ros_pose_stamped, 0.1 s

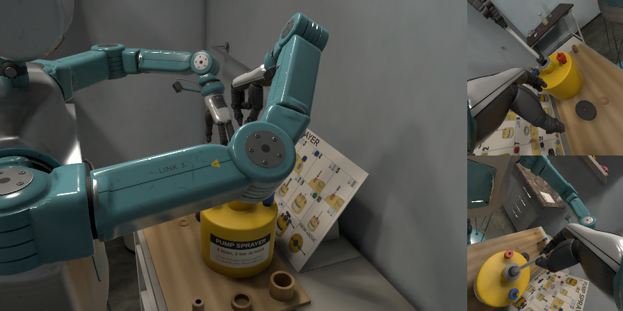R 473 41 380, -1 2 -100, -41 91 2, 0, tips 16 37 124, 16 58 125, 6 44 66. L 481 221 236, 0 0 -100, -16 99 0, 87, tips 15 4 124, 24 -97 126, 6 -98 125. Base. Camera 143 -644 696, 36 81 -47, 92 -39 5
right_pose: {position: {x: 0.4731, y: 0.0407, z: 0.3797}, orientation: {x: 0.210, y: -0.978, z: -0.010, w: 0.004}}
right_gripper: {position: 0.0000}
right_thumb: {thumb_x: 0.0163, thumb_y: 0.0372, thumb_z: 0.1242}
right_index: {index_x: 0.0159, index_y: 0.0579, index_z: 0.1254}
right_middle: {middle_x: 0.0064, middle_y: 0.0439, middle_z: 0.0662}
left_pose: {position: {x: 0.4810, y: 0.2209, z: 0.2362}, orientation: {x: 0.082, y: -0.997, z: 0.000, w: 0.001}}
left_gripper: {position: 0.0870}
left_thumb: {thumb_x: 0.0153, thumb_y: 0.0042, thumb_z: 0.1243}
left_index: {index_x: 0.0239, index_y: -0.0974, index_z: 0.1255}
left_middle: {middle_x: 0.0062, middle_y: -0.0981, middle_z: 0.1253}
base: {forward: 0.0000, left: 0.0000, turn_left: 0.000}

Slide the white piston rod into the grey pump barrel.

right_pose: {position: {x: 0.4730, y: 0.0409, z: 0.3800}, orientation: {x: 0.210, y: -0.978, z: -0.010, w: 0.004}}
right_thumb: {thumb_x: 0.0165, thumb_y: 0.0431, thumb_z: 0.1226}
right_index: {index_x: 0.0167, index_y: 0.0529, index_z: 0.1237}
right_middle: {middle_x: 0.0063, middle_y: 0.0437, middle_z: 0.0667}
left_gripper: {position: 0.0871}
left_thumb: {thumb_x: 0.0153, thumb_y: 0.0048, thumb_z: 0.1247}
left_index: {index_x: 0.0238, index_y: -0.0974, index_z: 0.1256}
left_middle: {middle_x: 0.0062, middle_y: -0.0980, middle_z: 0.1253}
base: {forward: 0.0001, left: 0.0000, turn_left: 0.000}
